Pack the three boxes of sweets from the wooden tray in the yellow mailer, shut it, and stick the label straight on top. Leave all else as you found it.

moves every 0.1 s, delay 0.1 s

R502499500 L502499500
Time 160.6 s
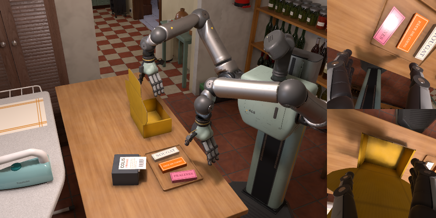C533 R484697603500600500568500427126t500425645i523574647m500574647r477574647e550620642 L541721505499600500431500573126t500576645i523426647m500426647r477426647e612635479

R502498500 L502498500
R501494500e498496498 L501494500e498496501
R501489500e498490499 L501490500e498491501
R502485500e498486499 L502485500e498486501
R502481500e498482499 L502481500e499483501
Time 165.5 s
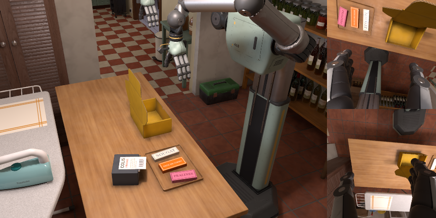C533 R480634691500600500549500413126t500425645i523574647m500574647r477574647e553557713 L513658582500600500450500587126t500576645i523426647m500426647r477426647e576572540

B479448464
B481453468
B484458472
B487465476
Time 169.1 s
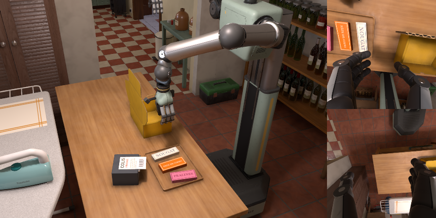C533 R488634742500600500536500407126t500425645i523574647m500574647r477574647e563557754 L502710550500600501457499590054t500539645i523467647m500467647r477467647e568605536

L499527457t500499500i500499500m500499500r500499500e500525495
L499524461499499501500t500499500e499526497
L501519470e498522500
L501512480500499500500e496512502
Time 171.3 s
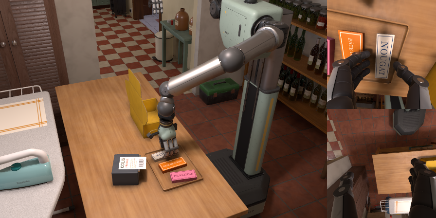C533 R488634742500600500536500407126t500425645i523574647m500574647r477574647e563557755 L505740529500600500454499589052t500536645i523466647m500466647r477466647e570627532

L502513500
L501506500
hold
hold
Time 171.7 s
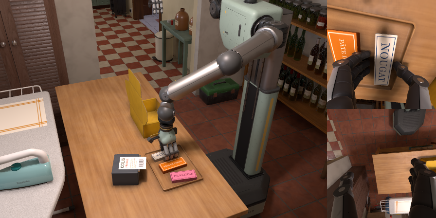C533 R488634742500600500536500407126t500425645i523574647m500574647r477574647e563557755 L506745529500600500454500589052t500536645i523466647m500466647r477466647e568631533

L501500499t500498500i500502500m500502500r500502500
L501501499t500495500i500505500m500505500r500505500
L501502500t500491500i500508500m500509500r500509500
Lt500489500i500510500m500511500r500511500
Lt500498500i500501500m500501500r500500499
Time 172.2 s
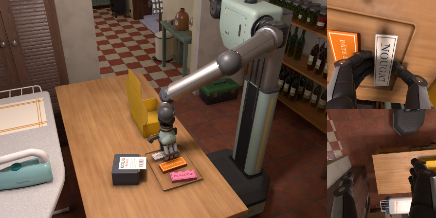C533 R488634742500600500536500407126t500425645i523574647m500574647r477574647e563557755 L506746529500600500454500589044t500531645i523471647m500470647r477471647e568631533

L502501501t500498499i500499500m500499500r500498500
L502500501t500495498i500500499m500499499r500499499
L502498500t500495498
L502493500t500492498i500505499m500505499r500505499
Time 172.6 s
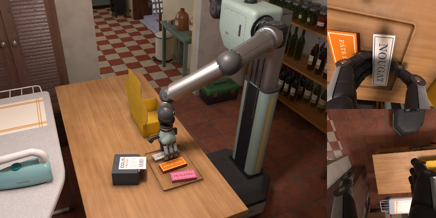C533 R488634742500600500536500407126t500425645i523574647m500574647r477574647e563557755 L506746529500600500454500589038t500528644i523472646m500472646r477472646e568631533

L501485501500499500500
L500476504500496500500i500506500
L500471507500492500500r500505500
L499469511500487500500
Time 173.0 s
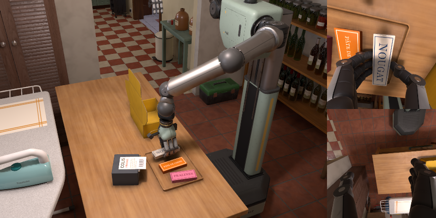C533 R488634742500600500536500407126t500425645i523574647m500574647r477574647e563557755 L505737530500600500449500586036t500527644i523474647m500474646r477473646e570626531

L498471515500484500500t500493499m500504500
L499478516500482500500i500504499
L498484516500481500500
L498489516500481499500
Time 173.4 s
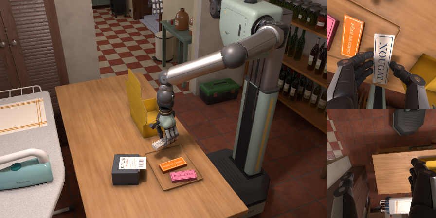C533 R488634742500600500536500407126t500425645i523574647m500574647r477574647e563557755 L504728536499600500430500572036t500527645i523474647m500474647r477474647e571622530

L498491516500482499500
L499492516500482500500
L498492516500482500500
L498491516500482500500
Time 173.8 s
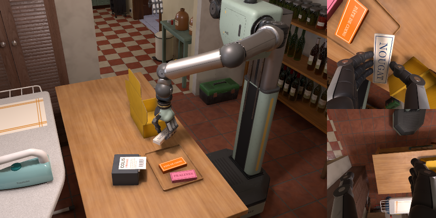C533 R488634742500600500536500407126t500425645i523574647m500574647r477574647e563557755 L503724543500600500413500550036t500527645i523474647m500474647r477474647e570622531

L498491517500482500500
L497492520500481500500
L494494523500481500500e488497511
L490496531500482500500e483496517
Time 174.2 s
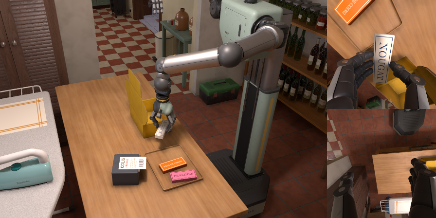C533 R488634742500600500536500407126t500425645i523574647m500574647r477574647e563557755 L501721552500600500403500524036t500527645i523474647m500474647r477474647e568622533

L487497539500482500500e479499522
L486499543500481500500e478501528
L484498544500481500500e476498531
L484499545500483500500
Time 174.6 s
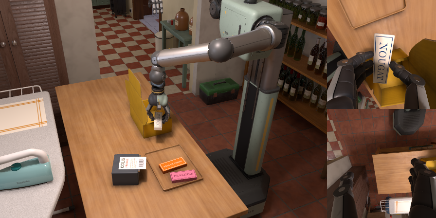C533 R488634742500600500536500407126t500425645i523574647m500574647r477574647e563557755 L495721569500600500400500496036t500527645i523474647m500474647r477474647e560621542

L483499546500484500500
L483500546500484500500e478502542
L482498545500485500500e479500545
L486498535500489500500
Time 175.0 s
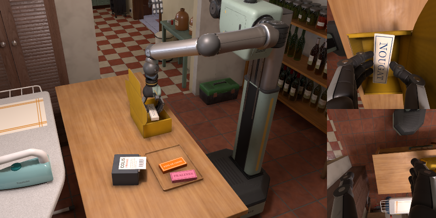C533 R488634742500600500536500407126t500425645i523574647m500574647r477574647e563557755 L487721589500600500404500472036t500527645i523474647m500474647r477474647e551622558

L492499523500493501500
L497498510500496501500
hold
L502499499
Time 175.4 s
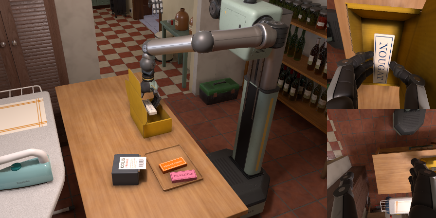C533 R488634742500600500536500407126t500425645i523574647m500574647r477574647e563557755 L483720598500600500407500462036t500527645i523474647m500474647r477474647e547623569

hold
hold
hold
L502505499
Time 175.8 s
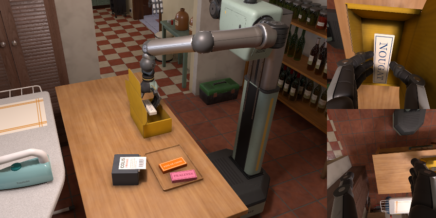C533 R488634742500600500536500407126t500425645i523574647m500574647r477574647e563557755 L483720598500600500407500462036t500527645i523474647m500474647r477474647e547623569

L504512498
L504523498
L503531498
L502535499
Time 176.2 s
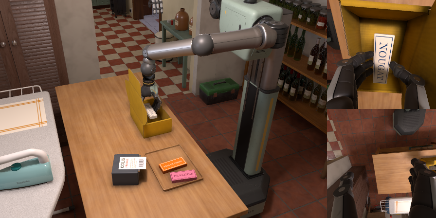C533 R488634742500600500536500407126t500425645i523574647m500574647r477574647e563557755 L484730597500600500407500463036t500527645i523474647m500474647r477474647e547629570

L502532499
L502525500
L502518499
L502511499
